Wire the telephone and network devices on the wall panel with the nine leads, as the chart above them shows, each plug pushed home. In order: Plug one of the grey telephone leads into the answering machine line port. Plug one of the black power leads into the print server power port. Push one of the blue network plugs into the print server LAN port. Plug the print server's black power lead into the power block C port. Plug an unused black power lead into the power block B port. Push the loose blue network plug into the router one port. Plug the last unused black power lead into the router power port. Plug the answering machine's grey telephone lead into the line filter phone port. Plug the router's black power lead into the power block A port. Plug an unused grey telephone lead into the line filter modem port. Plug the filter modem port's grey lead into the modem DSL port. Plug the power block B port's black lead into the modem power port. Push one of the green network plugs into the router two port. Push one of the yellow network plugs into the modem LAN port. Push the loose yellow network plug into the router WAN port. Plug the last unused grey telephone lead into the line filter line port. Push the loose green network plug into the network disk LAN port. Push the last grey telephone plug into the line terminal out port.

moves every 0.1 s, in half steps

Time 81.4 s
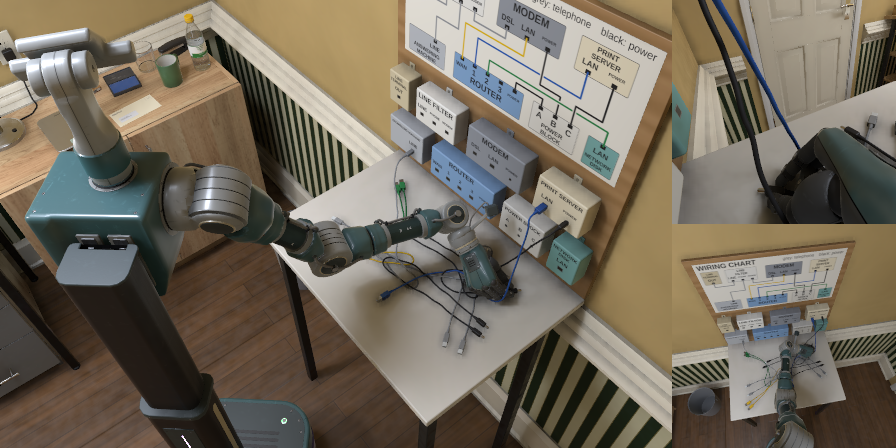C550 R580810456569572489488496401000t516536625i516558626m506543574r490540566l479539559e474762456

Rt501525490i504476490
R497502496m500500497r500500497l501500497
Rt501523491i503477490m500500497r500500497l501501498
R496498498m500500497l501501498
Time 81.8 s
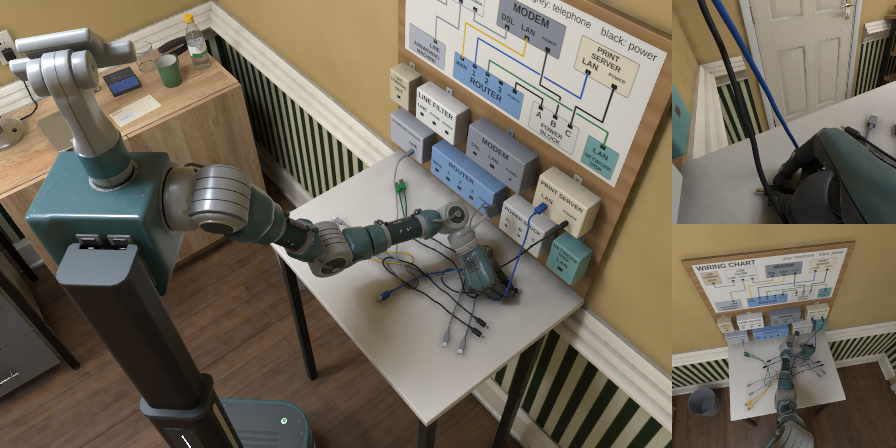C550 R580810456569572489488496401000t516537625i517557626m506543569r491540562l479540556e474762456

R498490499m500500497r500500497l500500498
R498476499
R497464496t501519493i503481493m500500497r500500497l500500498
R495448496t500513496i502487496m500500497l500500498
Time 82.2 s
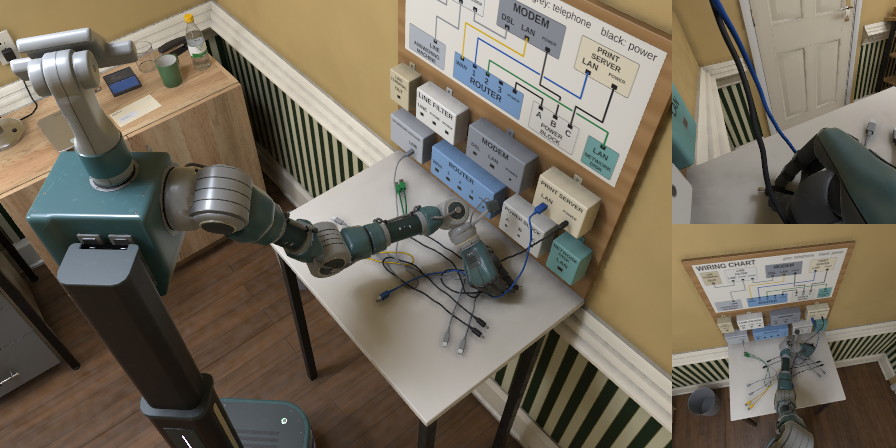C550 R580805456569572489488497401000t516537625i516557626m506544566r491540559l479540554e473763456

R495436497500498500500t500512496i502488496r499501497l500501498
R493426497500488500500m500501497l500501498
R490422493502476501500
R487424490502468501500r500501499l500501499
